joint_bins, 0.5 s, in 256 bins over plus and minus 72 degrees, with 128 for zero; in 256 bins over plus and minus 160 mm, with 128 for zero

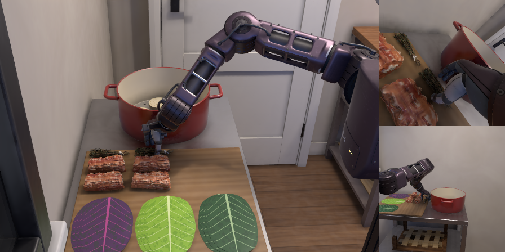R joints 104 23 -136 85 71 -69 133, 588 -195 34, 7 4 -100, 48 -88 0, 41, tips 13 13 105, 20 66 105, 5 66 105, -9 34 55, -18 33 50. Torso joints 621. Base. Camera 449 800 763, 3 -84 -55, -100 -5 2

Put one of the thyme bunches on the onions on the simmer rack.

127 128 128 128 127 128 129 90 128 135 129 128 121 128 128 121 128 128 128 128 128 128 128 128 128 128 128
